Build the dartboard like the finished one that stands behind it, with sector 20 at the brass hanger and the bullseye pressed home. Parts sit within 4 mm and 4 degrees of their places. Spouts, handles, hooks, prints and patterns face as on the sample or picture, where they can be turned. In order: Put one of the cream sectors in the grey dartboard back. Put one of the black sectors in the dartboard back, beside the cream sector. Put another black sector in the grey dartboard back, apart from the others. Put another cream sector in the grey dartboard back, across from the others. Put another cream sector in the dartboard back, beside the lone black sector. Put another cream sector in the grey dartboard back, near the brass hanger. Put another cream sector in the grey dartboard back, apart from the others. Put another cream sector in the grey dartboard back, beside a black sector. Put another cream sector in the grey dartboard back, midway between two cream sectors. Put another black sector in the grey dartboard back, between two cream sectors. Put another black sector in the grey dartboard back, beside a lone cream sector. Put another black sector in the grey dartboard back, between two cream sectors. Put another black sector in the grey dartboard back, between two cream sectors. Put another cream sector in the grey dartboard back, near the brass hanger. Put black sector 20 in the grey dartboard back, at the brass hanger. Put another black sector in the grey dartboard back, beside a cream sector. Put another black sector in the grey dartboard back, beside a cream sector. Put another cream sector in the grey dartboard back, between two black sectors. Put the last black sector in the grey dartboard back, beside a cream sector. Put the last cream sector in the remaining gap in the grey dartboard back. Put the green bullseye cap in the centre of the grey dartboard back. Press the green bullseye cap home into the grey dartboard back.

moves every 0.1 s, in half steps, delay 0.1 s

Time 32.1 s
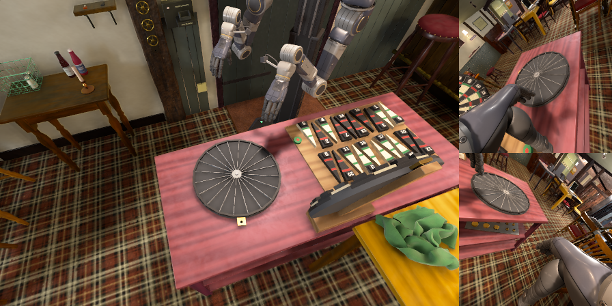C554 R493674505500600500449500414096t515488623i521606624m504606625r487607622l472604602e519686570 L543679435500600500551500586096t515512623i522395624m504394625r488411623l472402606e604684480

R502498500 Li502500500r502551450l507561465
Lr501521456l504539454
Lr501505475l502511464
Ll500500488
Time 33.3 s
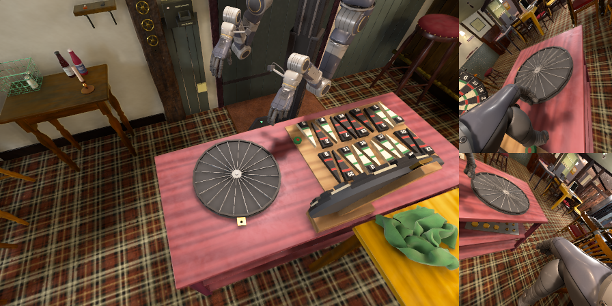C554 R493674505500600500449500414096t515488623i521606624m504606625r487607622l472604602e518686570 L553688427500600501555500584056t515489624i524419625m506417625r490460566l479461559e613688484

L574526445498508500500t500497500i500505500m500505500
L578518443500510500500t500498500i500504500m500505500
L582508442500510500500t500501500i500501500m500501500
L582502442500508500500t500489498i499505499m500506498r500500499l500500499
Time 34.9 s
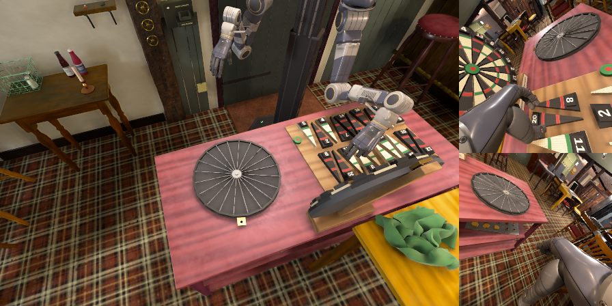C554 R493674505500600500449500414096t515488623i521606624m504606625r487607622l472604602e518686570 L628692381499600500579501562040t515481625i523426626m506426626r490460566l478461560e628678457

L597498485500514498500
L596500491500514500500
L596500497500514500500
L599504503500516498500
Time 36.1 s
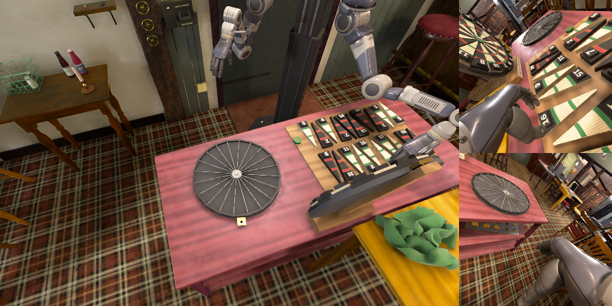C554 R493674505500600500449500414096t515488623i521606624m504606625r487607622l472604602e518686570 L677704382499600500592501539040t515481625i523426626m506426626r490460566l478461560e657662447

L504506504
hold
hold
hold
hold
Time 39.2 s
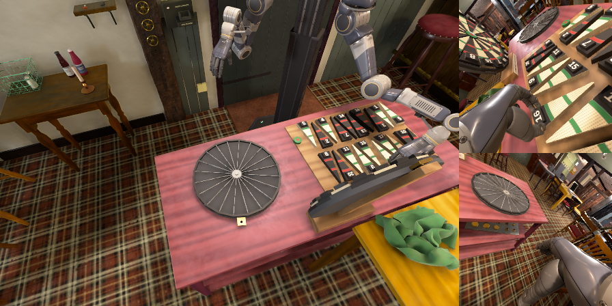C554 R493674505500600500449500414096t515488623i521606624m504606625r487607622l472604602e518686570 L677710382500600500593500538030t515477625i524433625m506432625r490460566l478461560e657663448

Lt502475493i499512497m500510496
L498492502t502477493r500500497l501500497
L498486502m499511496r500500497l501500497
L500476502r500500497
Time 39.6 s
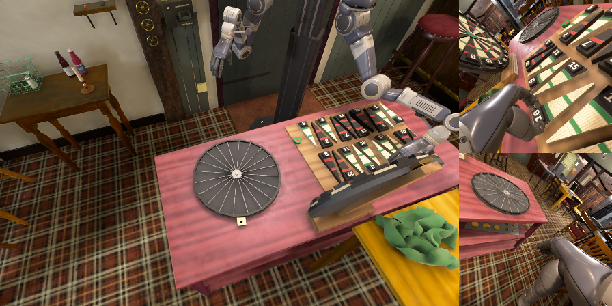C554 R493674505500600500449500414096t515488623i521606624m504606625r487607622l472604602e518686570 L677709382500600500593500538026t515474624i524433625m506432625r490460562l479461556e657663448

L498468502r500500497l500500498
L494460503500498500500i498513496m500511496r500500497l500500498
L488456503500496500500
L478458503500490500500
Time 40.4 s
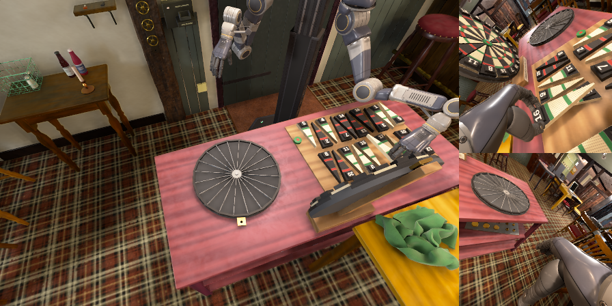C554 R493674505500600500449500414096t515488623i521606624m504606625r487607622l472604602e518686570 L668695383500600500586500551026t515474624i524433625m506433625r491459557l479460552e650667448

L420494505500466500500
L418496506500466500500
L418498506500466500500r500498499l500499499
L416498508500464500500
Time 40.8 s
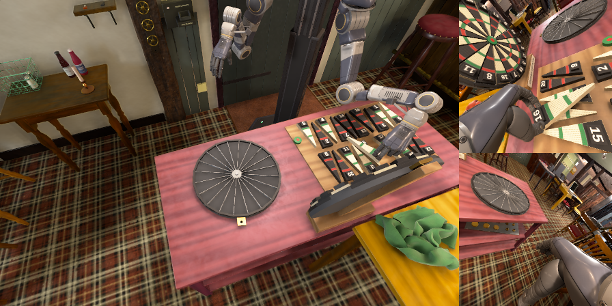C554 R493674505500600500449500414096t515488623i521606624m504606625r487607622l472604602e518686570 L648694384500600500568500573026t515474624i524433625m506433625r490458556l478459551e634678458

L416498508500464502500
L417500510500466502500
L415500510500466500500
L415498512500464500500
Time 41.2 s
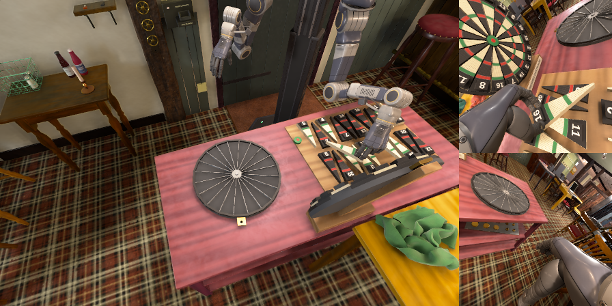C554 R493674505500600500449500414096t515488623i521606624m504606625r487607622l472604602e518686570 L629695385500600500546500589026t515474624i524433625m506433625r490457556l478458551e625684469

L415498514500464502500
L415498516500466502500
L413498516500466500500
L414500518500464500500
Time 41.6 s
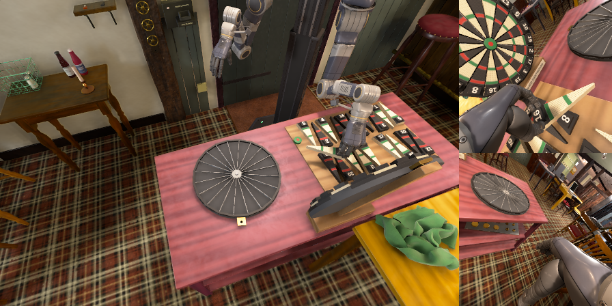C554 R493674505500600500449500414096t515488623i521606624m504606625r487607622l472604602e518686570 L610694389500600500520500598026t515474624i524433625m506433625r490457556l478458551e620687477

L412500520500464500500
L412498522500464502500
L412498522500464502500
L412498524500466500500
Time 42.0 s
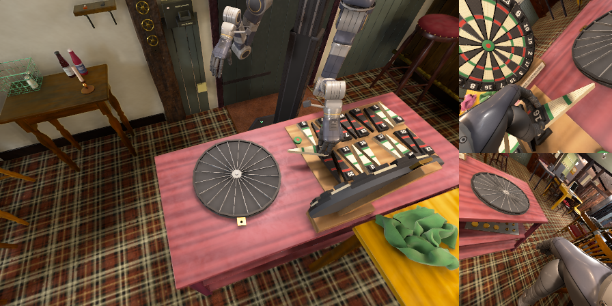C554 R493674505500600500449500414096t515488623i521606624m504606625r487607622l472604602e518686570 L592694393500600500496500600026t515474624i524433625m506433625r490457556l478458551e617687479

L410500527500466500500
L410498527500464500500t503478493e448482488
L410498527500464502500
L411500529500464502500
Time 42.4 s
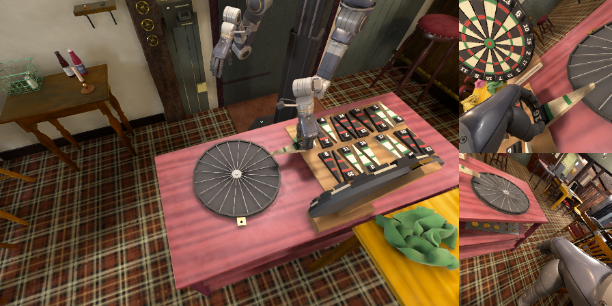C554 R493674505500600500449500414096t515488623i521606624m504606625r487607622l472604602e519685570 L569694399500600500467500594026t516474624i524433625m506433625r490457556l478458551e605683476

L413504530500466500500
L421508527502468500500
L432512522502472500500
L446516518502478500500
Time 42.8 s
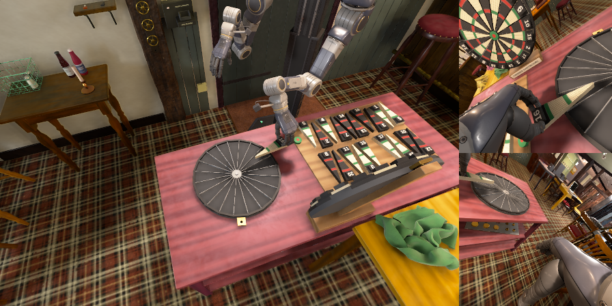C554 R493674505500600500449500414096t515488623i521606624m504606625r487607622l472604602e519686570 L551696405501600501444500583026t516474624i524433625m506433625r490457556l478458551e592676473

L459518515502484498500
L475514509502490500500
L487510506500494500500
L495508505500498500500
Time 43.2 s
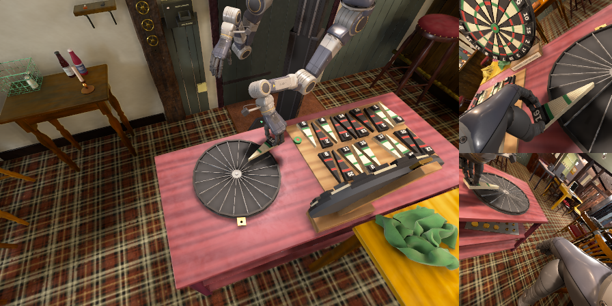C554 R493674505500600500449500414096t515488623i521606624m504606625r487607622l472604602e519686570 L544700408502600501437500578026t516474624i524433625m506433625r490457556l478458551e587672473

hold
hold
L502498500
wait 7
L506500501
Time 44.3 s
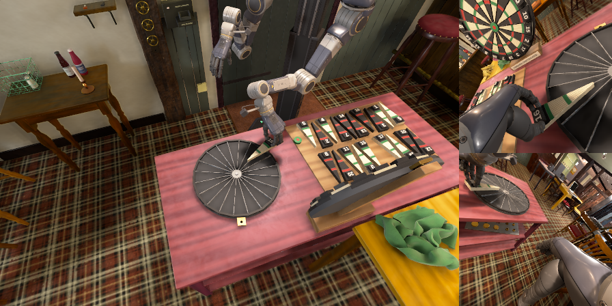C554 R493674505500600500449500414096t515488623i521606624m504606625r487607622l472604602e519686570 L544700408502600502437500578026t516474624i524433625m506433625r490457556l478458551e587672473

hold
hold
hold
L504500498500498498500
L505502493502498498500
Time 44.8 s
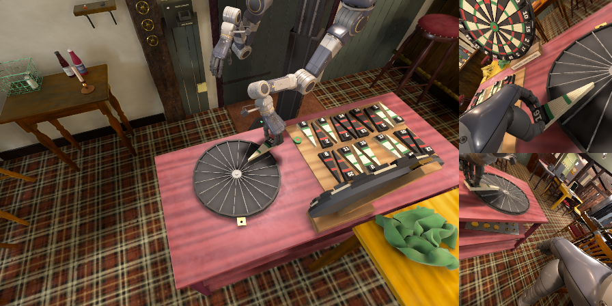C554 R493674505500600500449500414096t515488623i521606624m504606625r487607622l472604602e519686570 L544701408502600502437500578026t516474624i524433625m506433625r490457556l478458551e587672473

L504508496
L502514500500500500500
L500518500
L498518498
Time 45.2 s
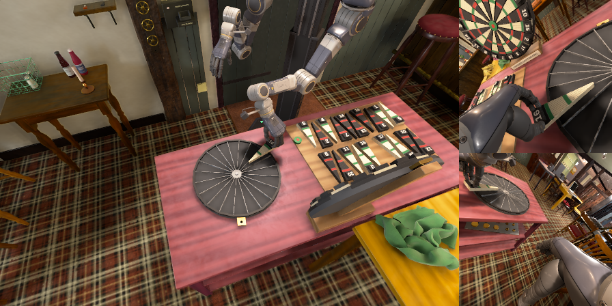C554 R493674505500600500449500414096t515488623i521606624m504606625r487607622l472604602e519686570 L545703407503600502436500577026t516474624i524433625m506433625r490457556l478458551e587672472

L493516495
L489512489
L482506482
L478502480
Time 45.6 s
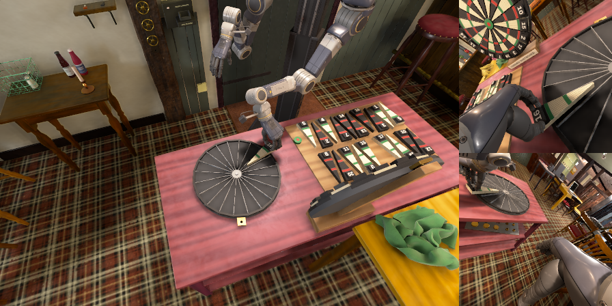C554 R493674505500600500449500414096t515488623i521606624m504606625r487607622l472604602e519686570 L543706405504600502436501577026t516474624i524433625m506433625r490457556l478458551e586671472

L478500480
L482500482
L486498485
L491498491
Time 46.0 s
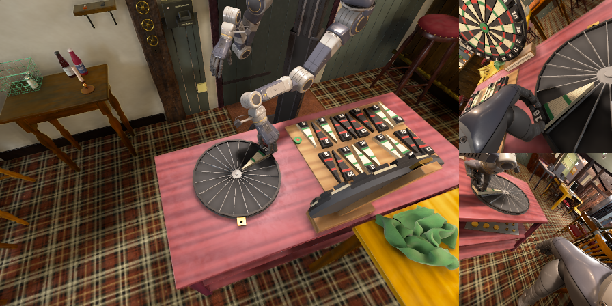C554 R493674505500600500449500414096t515488623i521606624m504606625r487607622l472604602e519686570 L537707401504600502436501577026t516474624i524433625m506433625r490457556l478458551e580664468

L498502496496500504500
L502506500
L504508504496500504500
L506508503495500507500
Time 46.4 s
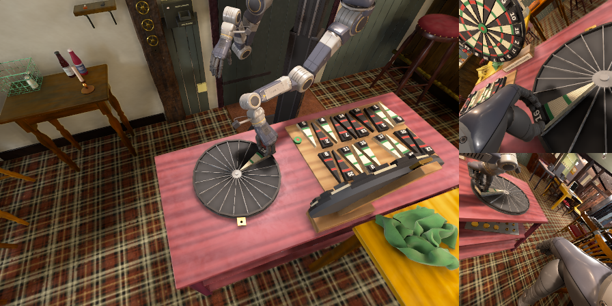C554 R493674505500600500449500414096t515488623i521606624m504606625r487607622l472604602e519686570 L536708400501600501436500577026t516474624i524433625m506433625r490457556l478458551e581665468

L506506503
L504504502498500502500
L504502502
hold
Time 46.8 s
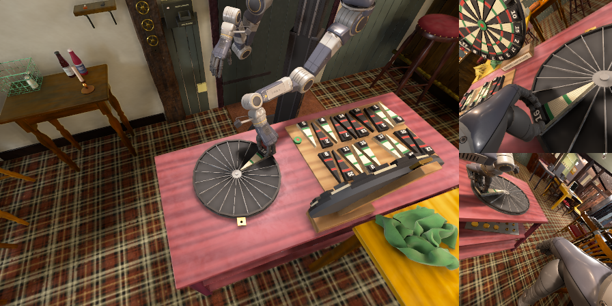C554 R493674505500600500449500414096t515488623i521606624m504606625r487607622l472604602e519686570 L536709400498600498436500577026t516474624i524433625m506433625r490457556l478458551e583667469

Lm499509497
hold
Lt502483496i498509498m500507498
L504500502t500494499i499503499m500503499
Lt500501500i500499500m500499500
L504498502t500502500i500498500m500498500
L504496502t500503500i500497500m500497500
L502492502i500497500m500497500
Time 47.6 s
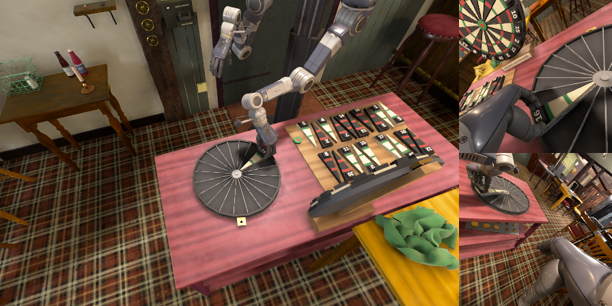C554 R493674505500600500449500414096t515488623i521606624m504606625r487607622l472604602e519686570 L536709400499600499436500577031t516477624i524431625m506431625r490457556l478458551e583667469

L502486502t500502500
L502476500i500498500r500501502l500501501
L502468500t499501500m500499500r500503503l501502505
L506460499t499500500r500502506l500501504
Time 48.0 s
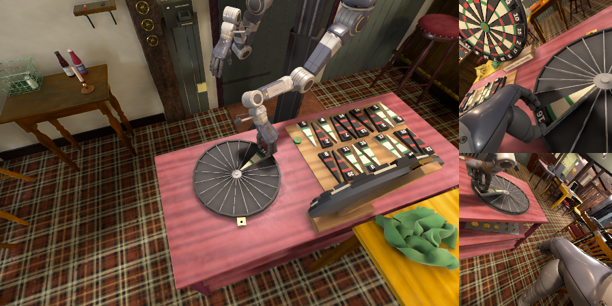C554 R493674505500600500449500414096t515488623i521606624m504606625r487607622l472604602e519686570 L537704400499600498436500577036t516479624i524428625m506428625r490458558l478459552e582667469

L514458500502502498500r500501504l501502504
L528462499502506498500l500501504
L542470497502508500500r500500502l501501504
L556480498502510500500r500500502l500499503
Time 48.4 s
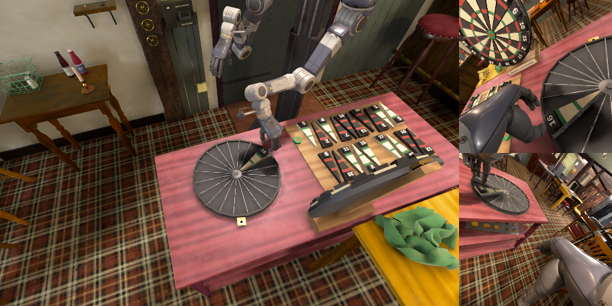C554 R493674505500600500449500414096t515488623i521606624m504606625r487607622l472604602e519686570 L542696400499600500439500579036t515479624i524428625m506428625r490460562l478461558e585669469

L568486498500512498500r500500502l501500502
L582494496500516498500r500500502
L592498495500518500500r500500502
L596500495500518500500r500500502
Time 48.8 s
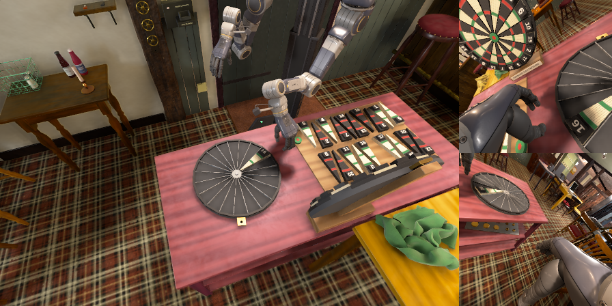C554 R493674505500600500449500414096t515488623i521606624m504606625r487607622l472604602e519686570 L559695399500600500449500586036t515479624i524428625m506428625r490460565l479461560e596678472

L596500495500518500500
L594500495500518500500
L594500495500518500500
L594502497500518500500
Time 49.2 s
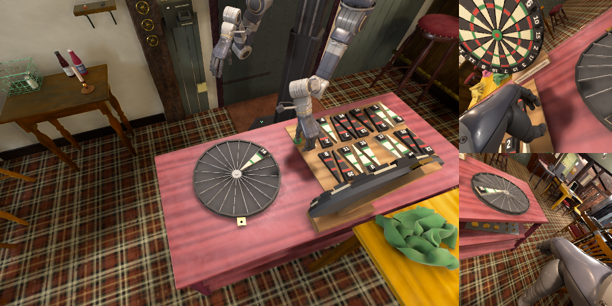C554 R493674505500600500449500414096t515488623i521606624m504606625r487607622l472604602e519686570 L580695397500600500462500592036t515479624i524428625m506428625r490460566l479461560e609684477

L592506497500518500500
L586514496500516500500
L574522495500514500500
L558528497500510498500
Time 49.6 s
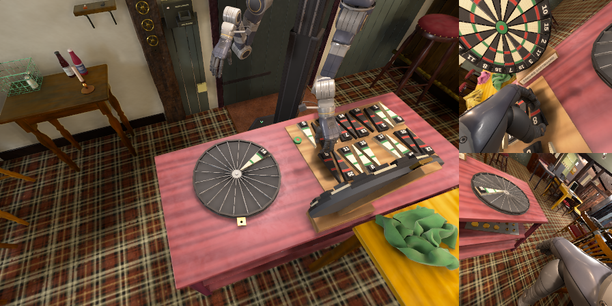C554 R493674505500600500449500414096t515488623i521606624m504606625r487607622l472604602e519686570 L599698396499600500474500597036t515479624i524428625m506428625r490460566l479461560e618688483

L542528499500508498500
L528526501500506500500
L518520502
L510512501
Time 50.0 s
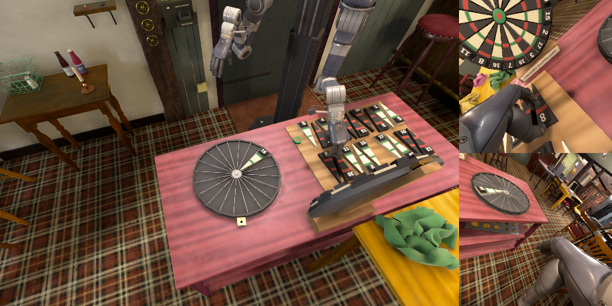C554 R493674505500600500449500414096t515488623i521606624m504606625r487607622l472604602e519685570 L606704395500600500478500598036t515479624i524428625m506428625r490460566l479461560e621689487

hold
hold
L500498502500502500500
hold
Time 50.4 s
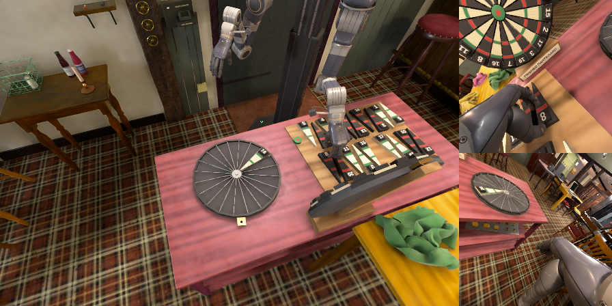C554 R493674505500600500449500414096t515488623i521606624m504606625r487607622l472604602e519686570 L606704395500600500479500598036t515479624i524428625m506428625r490460566l479461560e621689487

hold
L500506500
L498514500
L498518502
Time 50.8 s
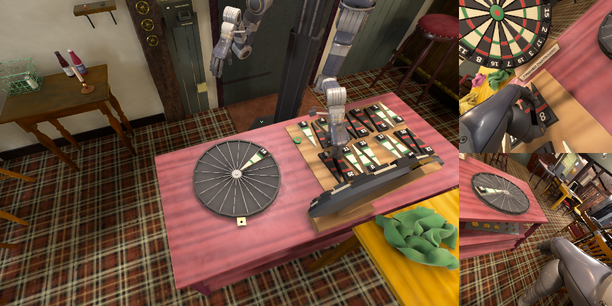C554 R493674505500600500449500414096t515488623i521606624m504606625r487607622l472604602e519686570 L606706395500600501479499598036t515479624i524428625m506428625r490460566l479461560e621689488

L500518502
L500516502
L500512500
L500508500
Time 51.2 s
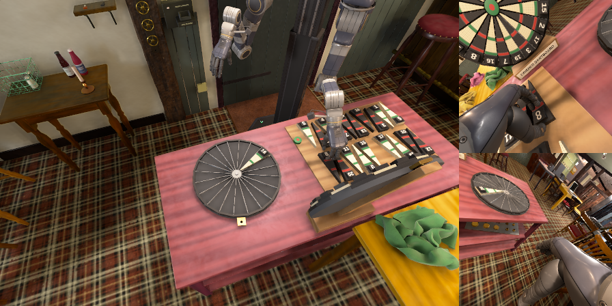C554 R493674505500600500449500414096t515488623i521606624m504606625r487607622l472604602e519686570 L606709395500600500479500598036t515479624i524428625m506428625r490460566l479461560e622689489

hold
L502500502
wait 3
Lt500495500i500505500m500505500
hold
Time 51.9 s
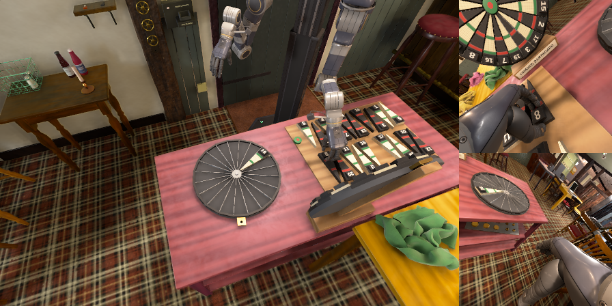C554 R493674505500600500449500414096t515488623i521606624m504606625r487607622l472604602e519686570 L606710395500600500479500598036t515479624i524428625m506428625r490460566l479461560e622690490

Lt500495500i500505500m500505500
Lt500496500i500505500m500505500
Lt500496500i500505500m500505500
Lt499500500i500505500m500505500
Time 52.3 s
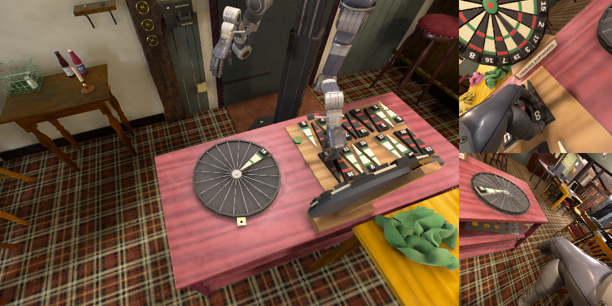C554 R493674505500600500449500414096t515488623i521606624m504606625r487607622l472604602e519686570 L606710395500600500479500598024t515473625i524435626m506435626r490460566l479461560e622690490

Lt500495499i500502499m500502499
Lt501485496i499505498m500505497r500500498l500500498
Lt502476492i498508497m499508496r500500497
Lt502476492i498510497m499509496l501500497
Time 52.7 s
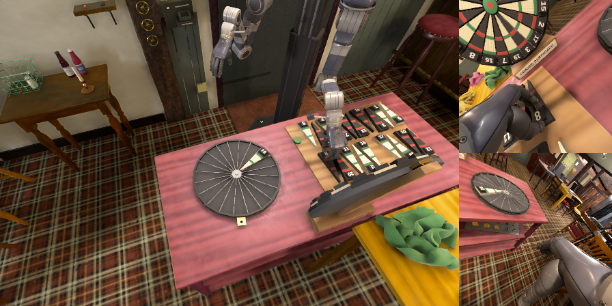C554 R493674505500600500449500414096t515488623i521606624m504606625r487607622l472604602e519686570 L606710395500600500479500598021t515472624i524435625m506435625r490460564l479461558e622690490

L500496502i498511497m499511496r500500497
L500490502i499512497r500500497l501499497
L500482502
L502474502i499512496r500500497l500500498
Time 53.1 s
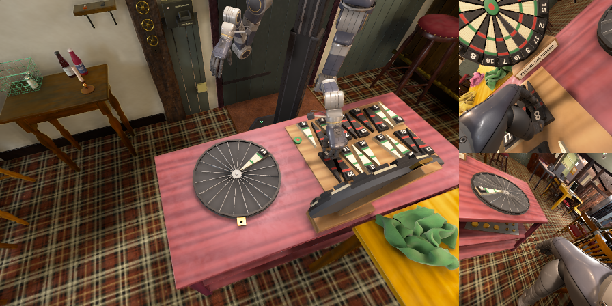C554 R493674505500600500449500414096t515488623i521606624m504606625r487607622l472604602e519686570 L606708395500600500479500598021t515471624i524436626m506436625r490460561l479460555e622689489

L500466500498502500500l500500498
L498458500500504500500r500499497l500500498
L492456501500508500500
L486462502500512500500l500499498
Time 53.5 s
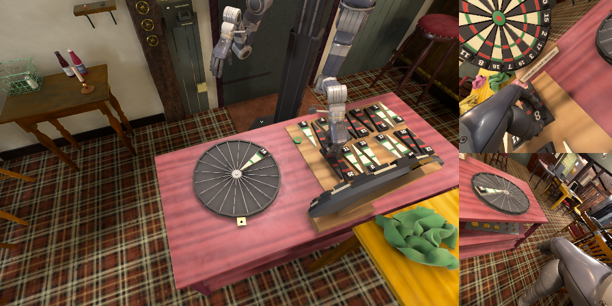C554 R493674505500600500449500414096t515488623i521606624m504606625r487607622l472604602e519686570 L605700395500600500482500598021t515471624i524436625m506436625r491459558l479460553e620689485

L480472500500516500500r499499498
L474480501500520500500
L466484500500526500500
L460492499500532500500r500498499l500499499
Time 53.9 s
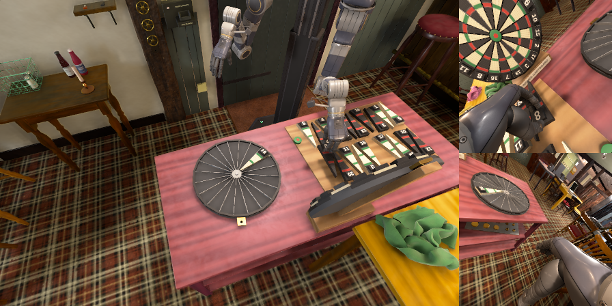C554 R493674505500600500449500414096t515488623i521606624m504606625r487607622l472604602e519686570 L600695395500600500495500600021t515471624i524436625m506436625r490458556l479459551e619688483

L458498499500534500500
L458498499498534502500
L458498499498532502500
L458498501500532500500
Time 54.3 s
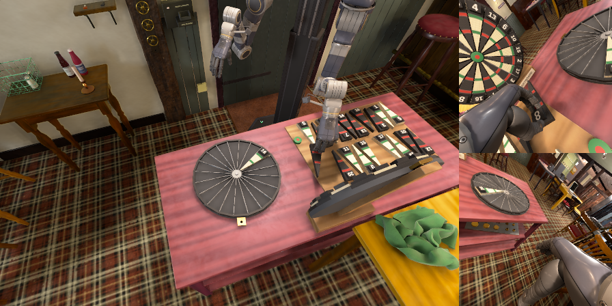C554 R493674505500600500449500414096t515488623i521606624m504606625r487607622l472604602e519686570 L590695394500600500521500598021t515471624i524436625m506436625r490457555l478458551e618687480

L456498501500534500500
L458498499500534500500
L458500499500534500500
L458498499500534502500
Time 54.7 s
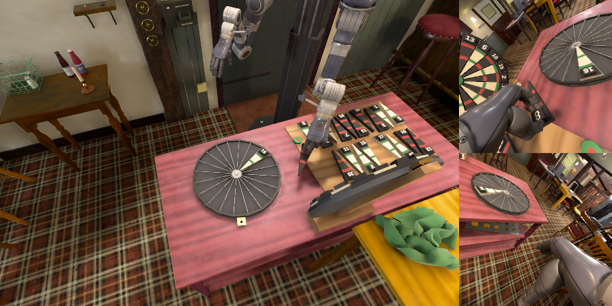C554 R493674505500600500449500414096t515488623i521606624m504606625r487607622l472604602e519686570 L579695394500600500549500587021t515471624i524436625m506436625r490457555l478458551e616686476

L458498499500534502500
L458498499498532500500
L458500501498532500500
L458498501500534502500
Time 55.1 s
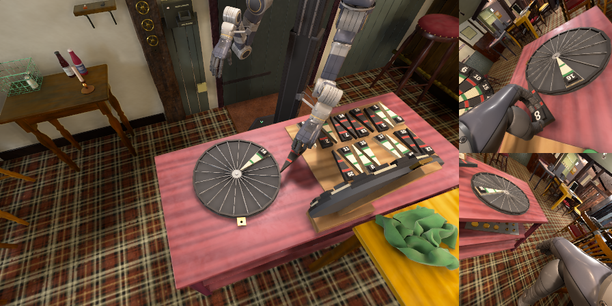C554 R493674505500600500449500414096t515488623i521606624m504606625r487607622l472604602e519686570 L569695394500600500569500572021t515471624i524436625m506436625r490457555l478458551e614684471

L458498499500534502500
L458502499500534500500
L460506499500532498500
L464510500502528498500
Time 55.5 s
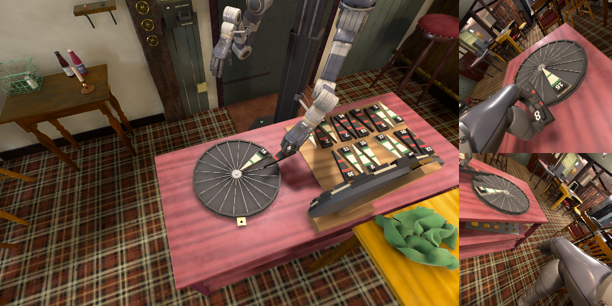C554 R493674505500600500449500414096t515488623i521606624m504606625r487607622l472604602e519686570 L560695394500600500584500554021t515471624i524436625m506436625r490457555l478458551e612681467

L470514501502522498500
L478518501502516498500
L484516500502512498500
L490514501502508498500
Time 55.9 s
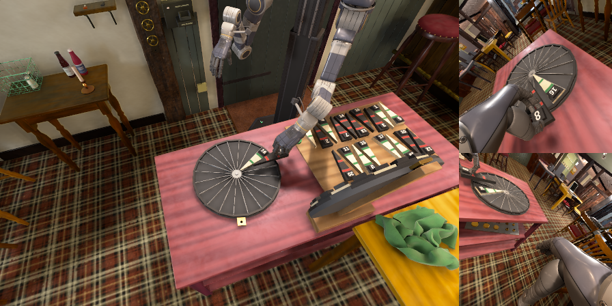C554 R493674505500600500449500414096t515488623i521606624m504606625r487607622l472604602e519686570 L554699393503600502592497540021t515471624i524436625m506436625r490457555l478458551e609678463

L496510500500504498500
hold
hold
L500498502
hold
